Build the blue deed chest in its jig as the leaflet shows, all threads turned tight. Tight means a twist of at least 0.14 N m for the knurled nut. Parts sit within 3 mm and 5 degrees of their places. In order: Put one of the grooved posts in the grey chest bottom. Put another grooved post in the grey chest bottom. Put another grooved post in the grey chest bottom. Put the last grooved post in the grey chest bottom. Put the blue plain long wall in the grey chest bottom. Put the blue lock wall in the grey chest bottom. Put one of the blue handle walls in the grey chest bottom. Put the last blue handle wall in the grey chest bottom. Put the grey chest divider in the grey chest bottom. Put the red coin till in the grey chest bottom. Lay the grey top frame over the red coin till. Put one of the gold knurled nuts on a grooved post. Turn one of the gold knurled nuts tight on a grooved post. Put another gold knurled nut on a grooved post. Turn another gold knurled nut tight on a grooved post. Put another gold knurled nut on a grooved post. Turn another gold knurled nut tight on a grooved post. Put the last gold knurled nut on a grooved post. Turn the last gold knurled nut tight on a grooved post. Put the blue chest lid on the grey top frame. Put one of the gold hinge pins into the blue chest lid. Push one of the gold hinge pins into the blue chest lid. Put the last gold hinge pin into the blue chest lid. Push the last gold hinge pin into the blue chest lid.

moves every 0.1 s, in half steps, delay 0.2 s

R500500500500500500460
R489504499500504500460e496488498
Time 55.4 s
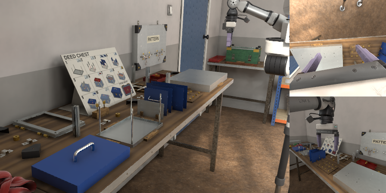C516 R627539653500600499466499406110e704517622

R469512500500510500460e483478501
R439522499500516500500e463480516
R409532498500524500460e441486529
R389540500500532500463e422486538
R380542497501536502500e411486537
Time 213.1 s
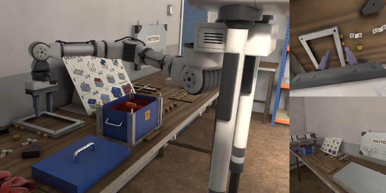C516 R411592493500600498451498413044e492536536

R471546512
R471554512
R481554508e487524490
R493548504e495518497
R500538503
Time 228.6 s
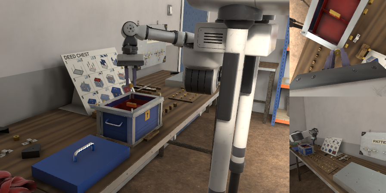C516 R491574534505597475402500481019e577533556

R500510503
R501510502
R500500500
hold
hold
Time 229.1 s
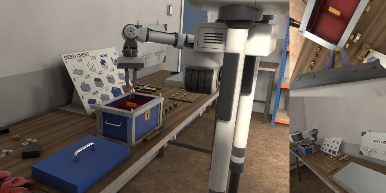C516 R491576534505597475402500481019e578534556

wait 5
R500500497
R499502498
R497502500
R498502501
R500502503498500501500
hold
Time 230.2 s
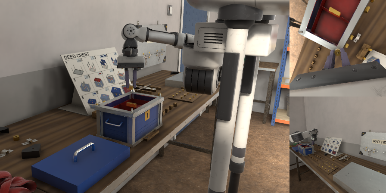C516 R491575534505597475402500480019e578534556

R501502502
R503502500
R502502499
hold
R499502498
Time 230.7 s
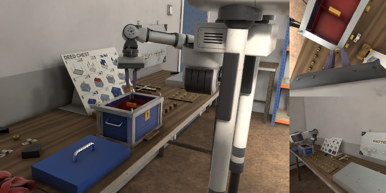C516 R492576534504597475402499480019e578535556

hold
R498502501
hold
hold
hold
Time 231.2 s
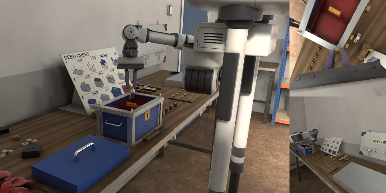C516 R491576534505597475402500480019e578535556

R500502500
R500506500
R500510500
R500512500
R500510500
R500500500
hold
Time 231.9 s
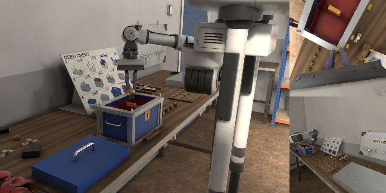C516 R491578534505597475402499480019e578536556

hold
hold
hold
hold
R500500500500500500513
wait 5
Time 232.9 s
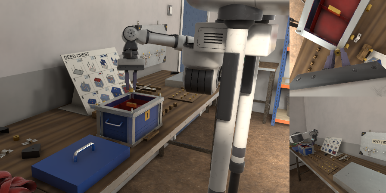C516 R491578534505597475402499480019e578536556

hold
hold
R500500500500492500500
R500500500503478500500
R503500500503458500500e483482501
R504500502504434502500e482456497
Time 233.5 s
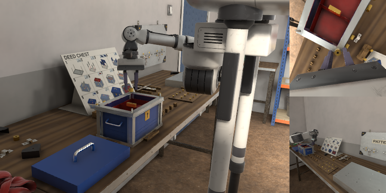C516 R491578534506597475403499476032e577536556

R504500502505416503500e476454497
R503500503505404503500e476458497
R503502503505398503500e479468497
R501500504504398505500e486484499
R501500504502398506500e495484497
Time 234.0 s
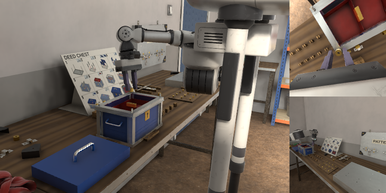C516 R492578535517598488443500418032e572526555

R501500504501398507500e500496497
R500500503500396506500e507494496
R497500503500396506500e512496495
R496500501497398505500
R497502500495398504500e515536505
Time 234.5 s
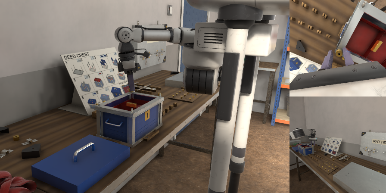C516 R492578536514599505535500406032e573524555

R497502500495398504500e521514497
R497500497494398502500e525502495
R497498497494396502500
R497500497493396501500e512540505
R499502498493398498500
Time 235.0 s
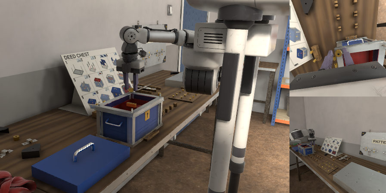C516 R491578536503600508597499475032e578530555

R500502497495398497500e506514500
R500500497495404497500e506496498
R500500497495416497500
R500500497496434498500e497514503
R499502498499454498500e497498500
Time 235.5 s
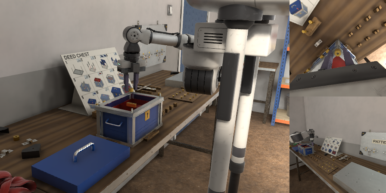C516 R491578535499600502578499563032e579536556

R500500500500474497500e499486498
R500500500499488498500
R500500500
R500500500500500500500
hold
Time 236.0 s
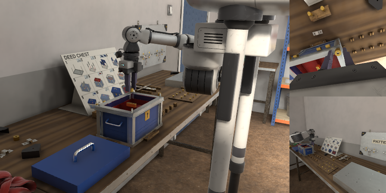C516 R491578535500600500555500584032e578535556

R500500500500500500468
hold
hold
hold
hold
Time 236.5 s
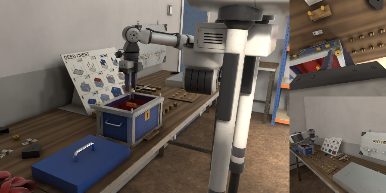C516 R491578535500600500555500584021e578535556

hold
R500500500500522500500
R500500500500568500500e506476495
R500500500501602502500e509458489
R499500498501612502500
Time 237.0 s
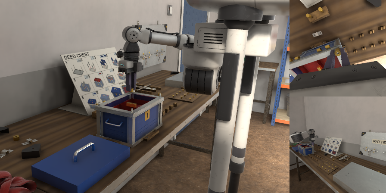C516 R491578535500600500573500569019e579533555

R499500498498614501500e507456486
R499500498498614501500
R499500498500614500500e505454485
R499500498498614501500e502474490
R499500498500616503500e502492496
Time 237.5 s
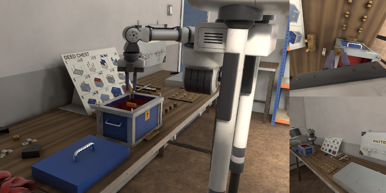C516 R491578535501600500595500470018e580521552

R499500498501616502500
R499500498500614503500e499498498
R499500498500614503500e501504502
R499500498498614501500e500508503
R499500498498614501500e500500500
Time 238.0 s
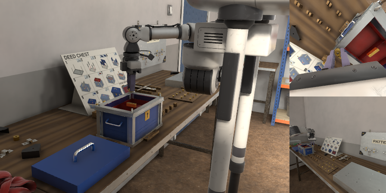C516 R492578535500600501519500402018e581519551

R499500498498614501500e501506502
R499500498500616503500e500502500
R497500500500616503500e501506502
R500500500498614501500e500502500
R500500500498614501500e501506502
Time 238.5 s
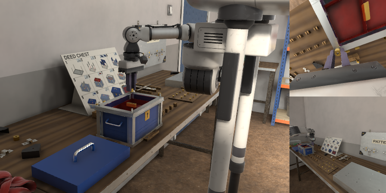C516 R491579535500600500422500437018e581519551

R500500500500614500500e500500500
R500500500501614502500e498504501
R500500500501616502500
R500500500500616503500e502492496
R500500500500614503500e503496497
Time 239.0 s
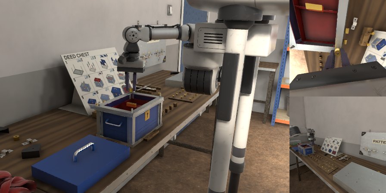C516 R491579535501600500408500538018e580518551

R500500500498592501500
R500500500500548500500
hold
R500500500500502500500
hold
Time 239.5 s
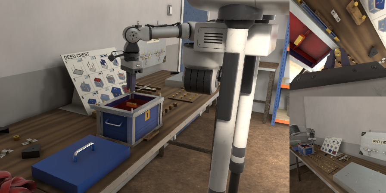C516 R491579535500600500449500586018e581517550

hold
R500500500500500500510
hold
hold
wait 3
R500500500500478500500
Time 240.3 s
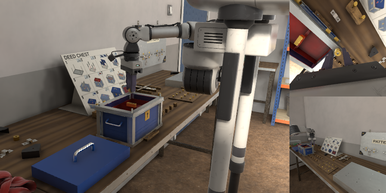C516 R491579535500600500449500586028e581517550

R500500500500434500500
R500500500502400499500e496538514
R500500500502390499500
R500500500500388500500e496544514
R500500500500388500500
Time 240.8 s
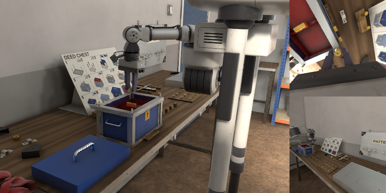C516 R491579535500600501412500548028e580524553

R500502500502388499500e492540512
R500502500502386499500
R500500500500386497500e489532509
R500500500500388497500e496500501
R500500500502388499500e499494498
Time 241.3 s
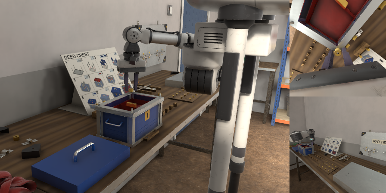C516 R491579535500600500415500447028e579535556

R500500500500388500500e497502500
R500500500500388500500e502498499
R500500500502388499500e498504501
R500500500502386499500e500498500
R500500500499386498500e502494499
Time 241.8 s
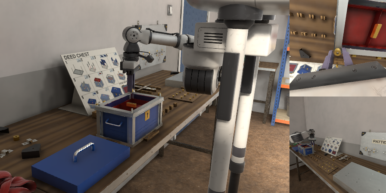C516 R491579535500600500504500400028e579535556

R500500500499388498500e498504501
R500500500500388500500e499496498
R500500500502388499500e498502501
R500500500502388499500e497508503
R499500498500386500500e502496499
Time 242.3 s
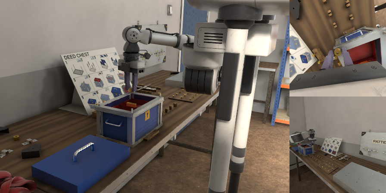C516 R491579535500600500589500454028e578535556

R500500500500386500500e500504500
R500500500500388500500e502496499
R498500501500388500500e502494499
R501500502502388499500e498506501
R500500500502388499500e500498500
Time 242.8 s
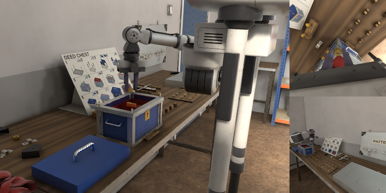C516 R491579535500600500584500555028e579534555

R500500500500408500500e502496499
R500500500500452500500
R500500500
hold
hold
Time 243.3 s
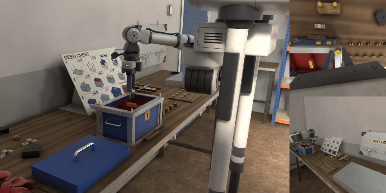C516 R491579535500600500524500597028e578535556

R500500500500500500471
hold
hold
hold
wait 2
R500500500500522500500
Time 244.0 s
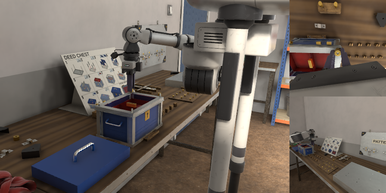C516 R491579535500600500525500597019e578535556

R500500500500566500500e503476495
R500500500498598501500e509462489
R500500500498610501500
R500500500500612500500e505458488
R500500500500612500500e505452485
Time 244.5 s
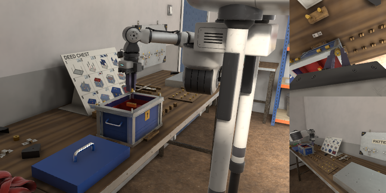C516 R491579535500600500577500564018e580529554

R499500498501612502500
R499500498501614502500
R499500498498614501500e502488496
R499500498498612501500e502496499
R499500498500612503500e501506502
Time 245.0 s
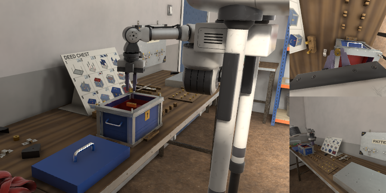C516 R491579535501600500593500464018e581519551

R499500498500612503500
R499500498498612501500e501504502
R499500498498612501500
R499500498498612501500e500508503
R500500500500614500500
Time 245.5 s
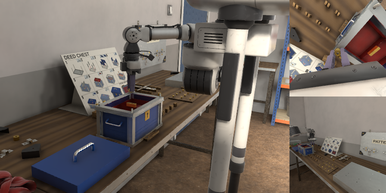C516 R491579535500600500515500401018e581519551

R500500500500614500500e498508504
R500500500501612502500
R500500500500612503500e503504500
R500500500498612501500e502500499
R499500498498612501500e500506503
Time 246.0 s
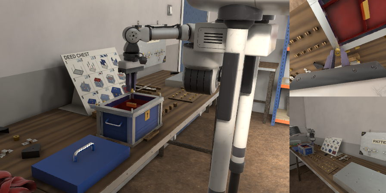C516 R491579535500600500421500439018e581519551

R499500498500614500500e501500502
R500500500500612500500e500506503
R500500500500612503500e502502499
R500500500500612503500
R500500500501614502500
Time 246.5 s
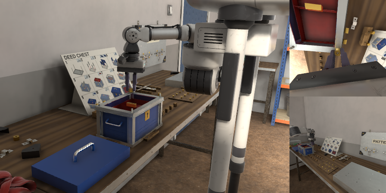C516 R491579535500600500408500538018e581520551

R500500500500592500500e501460483
R500500500500548500500
hold
hold
R499500498500498500511
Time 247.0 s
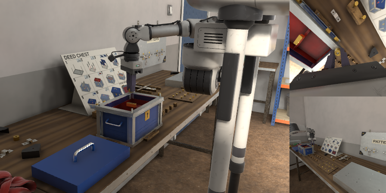C516 R491579535500600500449500586018e581513548

hold
hold
R500500500
R500500500500496500500
R500500500500458500500
R500500500500414500500
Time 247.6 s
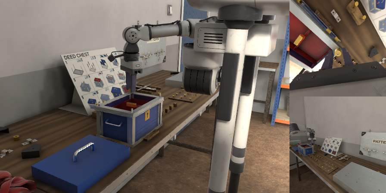C516 R491579535500600500448500585029e581513548

R501502502500392500500e499544517
R500502500502388499500
R500500500502388499500
R500500500500388500500e498542513
R500500500500388500500
